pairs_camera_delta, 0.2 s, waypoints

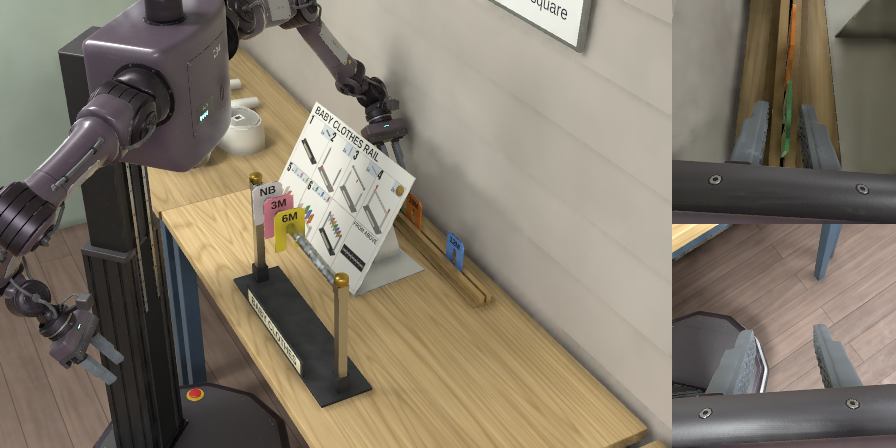R -423 271 1825, 64 66 40, -6 56 -82, 46. L 155 -149 2518, 30 95 -11, -90 25 -36, 24. Base. Camera 1430, 0 -83 -56

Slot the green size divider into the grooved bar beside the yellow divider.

R: position x=+0 y=+0 z=+0 | L: position x=+1 y=+1 z=+0 rotation rx=+0.0 ry=+0.0 rz=-0.1 | base forward=+0 left=+0 turn_left=+0.0
